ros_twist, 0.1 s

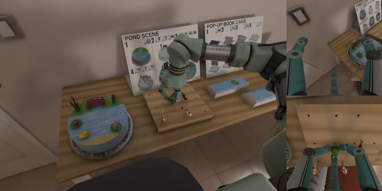R 471 -282 81, 1 0 -100, -53 -85 -1, 22, tips 0 -17 146, 18 11 147, -16 9 146. L 464 294 309, 76 -46 -47, -36 -89 28, 142, tips 0 82 147, 71 -41 147, -71 -41 147. Base. Head -19 46. Camera 101 -25 549, 65 -22 -72, -32 -95 0

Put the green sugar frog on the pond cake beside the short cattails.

right_twist: {linear: {x: -0.007, y: 0.011, z: 0.127}, angular: {x: 0.00, y: -0.01, z: -0.66}}
right_gripper: {position: 0.007}
right_thumb: {thumb_x: 0.000, thumb_y: 0.000, thumb_z: 0.000}
right_index: {index_x: 0.000, index_y: 0.000, index_z: 0.000}
right_middle: {middle_x: 0.000, middle_y: 0.000, middle_z: 0.000}
left_twist: {linear: {x: 0.000, y: 0.000, z: 0.000}, angular: {x: 0.00, y: 0.00, z: 0.00}}
left_gripper: {position: 0.142}
left_thumb: {thumb_x: 0.000, thumb_y: 0.000, thumb_z: 0.000}
left_index: {index_x: 0.000, index_y: 0.000, index_z: 0.000}
left_middle: {middle_x: 0.000, middle_y: 0.000, middle_z: 0.000}
cmd_vel: {linear: {x: 0.000, y: 0.000}, angular: {z: 0.00}}
head: {pan: 0.00, tilt: 0.00}
